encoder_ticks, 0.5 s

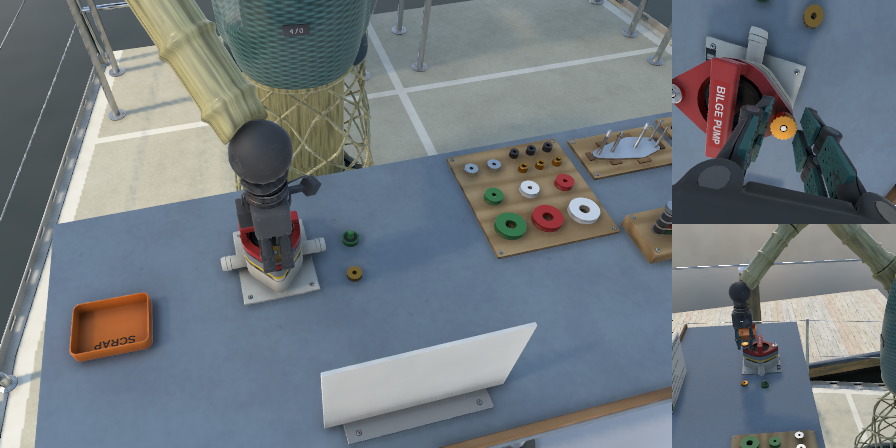R joints 136 10 28 99 145 49 122, 755 -67 120, 0 0 -100, 99 13 0, 35. Torso joints 598. Base. Camera 1305 -17 879, -62 6 -78, 10 100 0
3599,2160,2363,3177,3699,2601,3439,35,598,0,0,2048

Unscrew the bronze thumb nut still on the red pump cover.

3600,2161,2362,3177,3699,2602,3438,0,598,0,0,2048
